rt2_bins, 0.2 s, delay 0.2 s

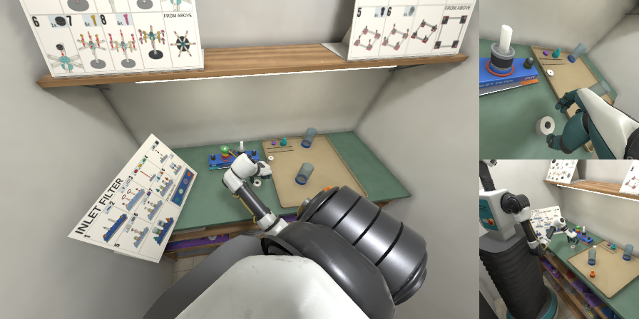R 332 -382 77, 0 0 -100, 4 -100 0, 50, tips 15 14 124, 23 79 125, 7 79 125, -10 41 66, -21 39 60. Base. Head -38 50. Camera 51 -51 720, 51 -39 -77, -62 -79 0

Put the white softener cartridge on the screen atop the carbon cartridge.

0 128 128 113 128 128 128 120 128 128 128 128 128 128 128 128 128 128 128 128 128 128 128 128 128 128 128 128
